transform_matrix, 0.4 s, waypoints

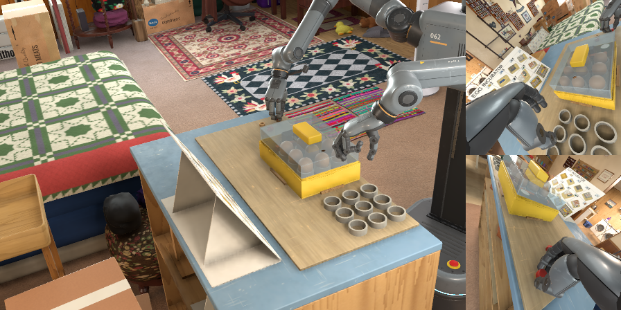R 436 -489 813, 0 0 -100, 93 37 0, 13, tips 17 31 124, 25 61 124, 6 60 125, -13 42 57. L 696 53 973, 0 0 -100, -56 83 0, 51, tips 17 -13 124, 27 -80 124, 6 -80 125, -13 -40 67. Base. Camera 1677 761 1704, -54 -67 -51, -74 66 -9
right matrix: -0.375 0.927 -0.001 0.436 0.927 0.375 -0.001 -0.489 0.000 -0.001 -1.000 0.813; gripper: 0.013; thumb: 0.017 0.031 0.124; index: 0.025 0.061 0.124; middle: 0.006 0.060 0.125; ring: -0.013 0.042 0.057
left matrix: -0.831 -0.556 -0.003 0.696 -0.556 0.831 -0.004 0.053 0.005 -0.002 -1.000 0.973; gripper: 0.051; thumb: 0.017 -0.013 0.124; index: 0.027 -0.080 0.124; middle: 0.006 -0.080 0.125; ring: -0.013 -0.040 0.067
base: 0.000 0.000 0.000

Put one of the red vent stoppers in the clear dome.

right matrix: -0.391 0.920 -0.002 0.443 0.920 0.391 0.000 -0.474 0.001 -0.002 -1.000 0.845; gripper: 0.000; thumb: 0.019 0.049 0.118; index: 0.024 0.053 0.122; middle: 0.006 0.051 0.121
left matrix: -0.831 -0.556 -0.003 0.695 -0.556 0.831 -0.004 0.053 0.005 -0.002 -1.000 0.973; gripper: 0.050; index: 0.026 -0.080 0.124
